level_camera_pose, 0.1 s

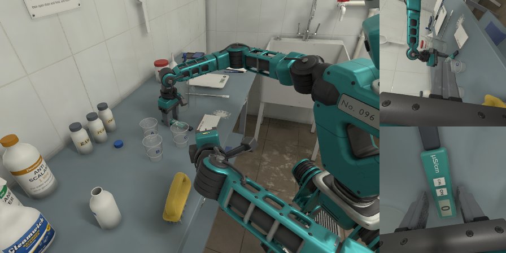R -120 570 828, -5 100 4, -57 0 -82, 52. L 23 382 472, 1 30 95, 14 95 -30, 0. Camera 1469, -4 59 80, 100 7 0
R470642457495600504443500418052 L506595368501530595514595470000

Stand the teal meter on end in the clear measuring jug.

R468642458511599493443500418052
